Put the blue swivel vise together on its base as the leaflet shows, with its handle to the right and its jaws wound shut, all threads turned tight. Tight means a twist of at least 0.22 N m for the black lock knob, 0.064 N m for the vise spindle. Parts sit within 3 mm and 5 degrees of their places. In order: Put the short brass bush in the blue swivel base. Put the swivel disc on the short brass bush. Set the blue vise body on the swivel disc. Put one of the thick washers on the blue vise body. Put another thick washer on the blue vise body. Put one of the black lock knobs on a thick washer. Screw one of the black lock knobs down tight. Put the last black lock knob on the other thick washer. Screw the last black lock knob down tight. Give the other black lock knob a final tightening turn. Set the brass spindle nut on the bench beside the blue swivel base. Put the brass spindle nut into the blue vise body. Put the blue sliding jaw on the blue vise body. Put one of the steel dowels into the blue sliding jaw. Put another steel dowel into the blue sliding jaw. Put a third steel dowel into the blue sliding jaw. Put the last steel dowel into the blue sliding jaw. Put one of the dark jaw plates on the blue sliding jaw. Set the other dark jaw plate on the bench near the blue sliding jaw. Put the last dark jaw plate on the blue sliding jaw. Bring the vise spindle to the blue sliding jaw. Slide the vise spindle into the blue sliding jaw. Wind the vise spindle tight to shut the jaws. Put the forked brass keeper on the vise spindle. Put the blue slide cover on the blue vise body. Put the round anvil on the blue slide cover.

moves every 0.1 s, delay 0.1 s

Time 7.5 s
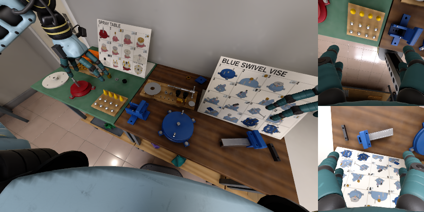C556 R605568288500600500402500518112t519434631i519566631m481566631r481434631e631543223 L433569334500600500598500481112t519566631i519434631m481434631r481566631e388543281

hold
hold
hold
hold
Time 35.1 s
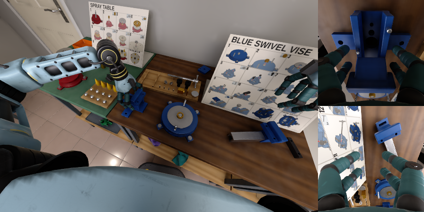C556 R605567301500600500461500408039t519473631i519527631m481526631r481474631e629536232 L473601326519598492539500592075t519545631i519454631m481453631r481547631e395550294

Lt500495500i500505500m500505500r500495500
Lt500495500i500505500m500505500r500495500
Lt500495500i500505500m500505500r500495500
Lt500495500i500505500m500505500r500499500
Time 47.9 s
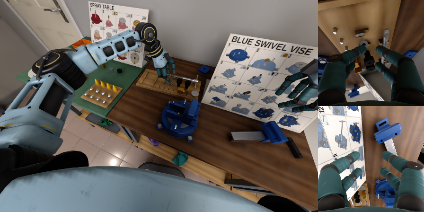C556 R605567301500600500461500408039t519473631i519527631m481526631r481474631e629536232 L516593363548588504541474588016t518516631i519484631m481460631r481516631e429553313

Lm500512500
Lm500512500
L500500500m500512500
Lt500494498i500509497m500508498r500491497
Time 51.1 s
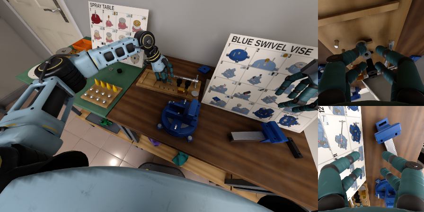C556 R605567301500600500461500408039t519473631i519527631m481526631r481474631e629536232 L514599363549587503541474587015t518516631i519484631m481484631r481516631e428556313

L499489499
L499483499
L499480499
L499481499
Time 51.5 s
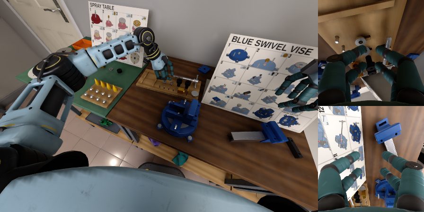C556 R605567301500600500461500408039t519473631i519527631m481526631r481474631e629536232 L514596363549587503541474587015t518516631i519484631m481484631r481516631e428554313

L499487499
hold
hold
hold
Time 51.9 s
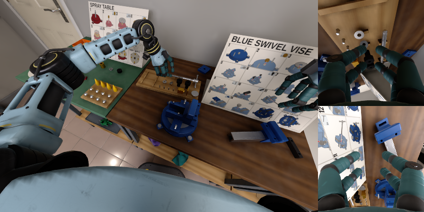C556 R605567301500600500461500408039t519473631i519527631m481526631r481474631e629536232 L514591363548587503541474587015t518516631i519484631m481484631r481516631e428552313

L499491500500498501500t500507500i500494500m500493500r500507500
L499484500498495502500i500493500
L499486500495487504500
L499495500491479506500
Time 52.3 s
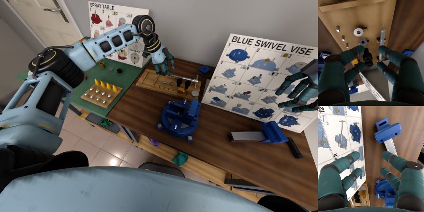C556 R605567301500600500461500408039t519473631i519527631m481526631r481474631e629536232 L514587364547588503538476589026t518521631i519479631m481479631r481521631e429551313

L499502500490473507500
L499505500489470508500
L499506500490468508500e513490502
L498506501491468508500e514490502
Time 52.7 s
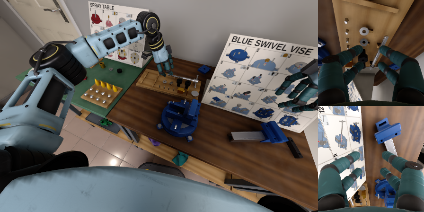C556 R605567301500600500461500408039t519473631i519527631m481526631r481474631e629536232 L514588364537593506507491599029t518523631i519477631m481478631r481523631e432548314

L498506500492467508500e515491502
L498505500492467508500e516491501
L499506500494467507500e515495501
L499506501495467507500e517495501
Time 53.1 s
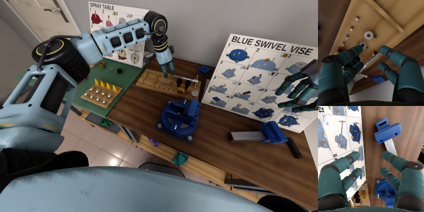C556 R605567301500600500461500408039t519473631i519527631m481526631r481474631e629536232 L513591365525597509466500594029t518523631i519477631m481477631r481523631e437544315

L499506501496468506500
L499506500497471506500
L499509500498478504500
L498512500499486503500
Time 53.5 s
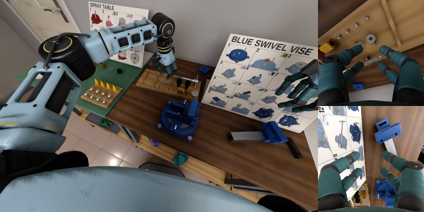C556 R605567301500600500461500408039t519473631i519527631m481526631r481474631e629536232 L513593365513599511433500574029t518523631i519477631m481477631r481523631e442542315

L498510499500493501500
hold
hold
hold
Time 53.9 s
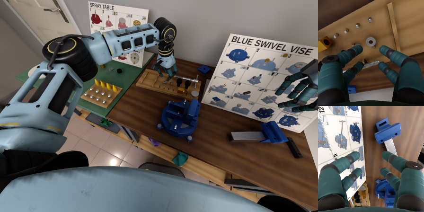C556 R605567301500600500461500408039t519473631i519527631m481526631r481474631e629536232 L513597365510599512427500568029t518523631i519477631m481477631r481523631e444543315

L499504499
L499509499
L499514499
L499515499499500500500
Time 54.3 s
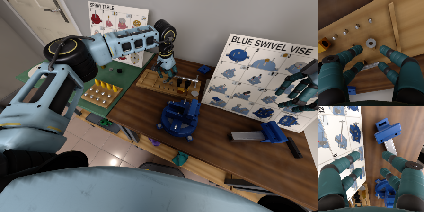C556 R605567301500600500461500408039t519473631i519527631m481526631r481474631e629536232 L513599365510599512427499568029t518523631i519477631m481477631r481523631e444544315

L499514499
L499512499
hold
L498503499
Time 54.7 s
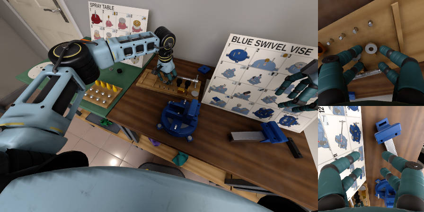C556 R605567301500600500461500408039t519473631i519527631m481526631r481474631e629536232 L513603365510599511427500568029t518523631i519477631m481477631r481523631e444546315

hold
Lt500496500i500505500m500504500r500495500
hold
Lt500496500m500504500r500495500
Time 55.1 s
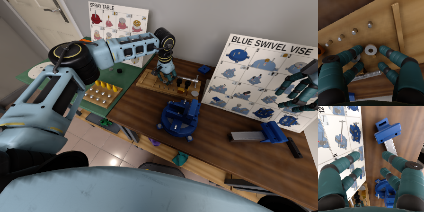C556 R605567301500600500461500408039t519473631i519527631m481526631r481474631e629536232 L513604365510599511427500568028t518522631i519478631m481478631r481522631e444547315

Lt500496500i500505500m500504500r500495500
Lt500496500i500505500m500504500r500495500
Lt500498500i500502500m500504500
Li500503499m500502499r500498499
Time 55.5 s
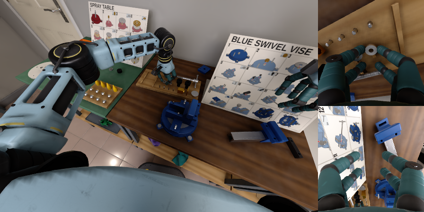C556 R605567301500600500461500408039t519473631i519527631m481526631r481474631e629536232 L513604365510599511427500568019t518517631i519483631m481483631r481515631e444547315

L499500499t500496498i500508497m500506498r500494497
Lt500492497i500513495m500510496r500490495
Li500513495m500510496r500490496
L499498499t500492497i500514495r500492497
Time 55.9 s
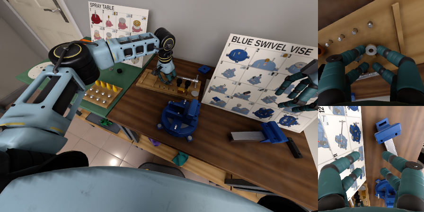C556 R605567301500600500461500408039t519473631i519527631m481526631r481474631e629536232 L513604365510599511427500568017t518517630i519484631m481490629r481508628e444547315

L499489499
L500478496
L506467486500497500500
L513463473500493500500
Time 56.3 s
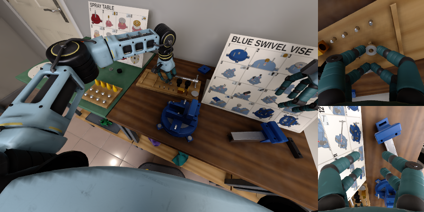C556 R605567301500600500461500408039t519473631i519527631m481526631r481474631e629536232 L513601365510599511427500568016t518516630i519484631m481492628r481506627e444545315

L520470458501490500500
L525481448501487500500
L527489442500486499500
L528492440500485499500
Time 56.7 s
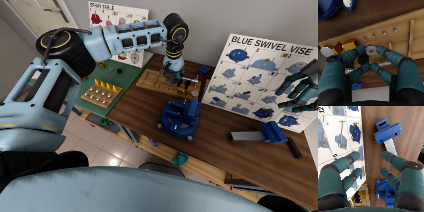C556 R605567301500600500461500408039t519473631i519527631m481526631r481474631e629536232 L521590350509599514418499558016t518516630i519484631m481492628r481506627e444539315

L527493441500486499500
L526495445500487499500
L519501459500490499500
L512507473500494500500
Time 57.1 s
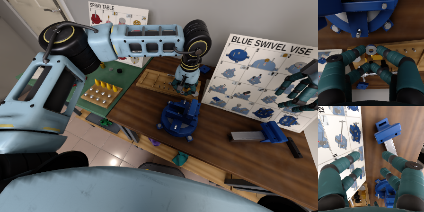C556 R605567301500600500461500408039t519473631i519527631m481526631r481474631e628536232 L531588330507598516410500543016t518516630i519484631m481492628r481506627e450536314

L505508487499497500500
hold
hold
hold
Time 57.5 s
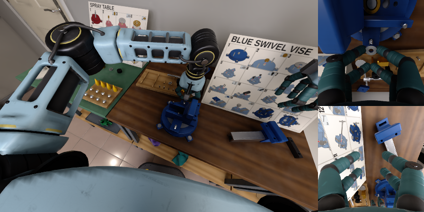C556 R605567301500600500461500408039t519473631i519527631m481526631r481474631e628536232 L533590325506599516408500539016t518516630i519484631m481492628r481506627e453536313

hold
L498500499502500498500
L498503498505500496500
L498504497506500496500
L498504497
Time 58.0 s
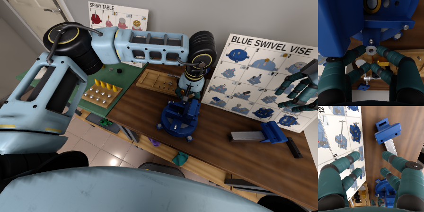C556 R605567301500600500461500408039t519473631i519527631m481526631r481474631e628536232 L533590325508598518408501539016t518516630i519484631m481492628r481506627e452536314

L499503498
hold
L499503500
L499504500
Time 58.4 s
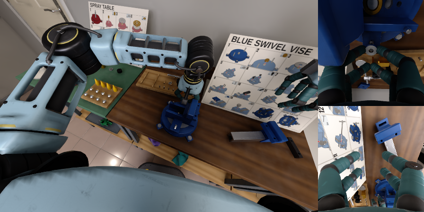C556 R605567301500600500461500408039t519473631i519527631m481526631r481474631e628536232 L533592324510597521408501539016t518516630i519484631m481492628r481506627e451536314

L498505499
L499505499
L499506499
L499506499
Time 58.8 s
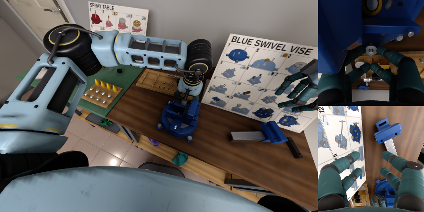C556 R605567301500600500461500408039t519473631i519527631m481526631r481474631e628536232 L533594325510597521408501539016t518516630i519484631m481492628r481506627e451537314

L499504499
L499502499
hold
hold
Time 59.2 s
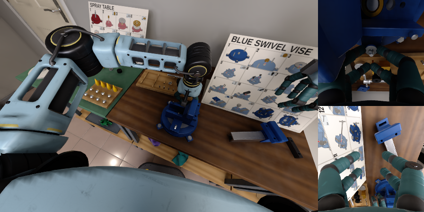C556 R605567301500600500461500408039t519473631i519527631m481526631r481474631e628536232 L533595324510597521408501539016t518516630i519484631m481492628r481506627e451538314

hold
Lt500496499i500507498m500502500r500498500
Lt500499500i500499500m500501500r500501500
Lt500502500i500498500m500498500r500502500
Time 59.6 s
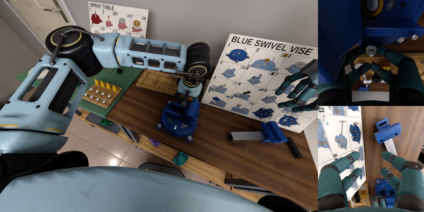C556 R605567301500600500461500408039t519473631i519527631m481526631r481474631e628536232 L533596324510597521408501539017t518517630i519484631m481492628r481506628e451538314

Lt500504500i500496500m500496500r500504500
Lt500507500i500494500m500490501r500511501
Lt500507500i500494500m500489502r500513502
Lt500503501i500494500m500490503r500512503
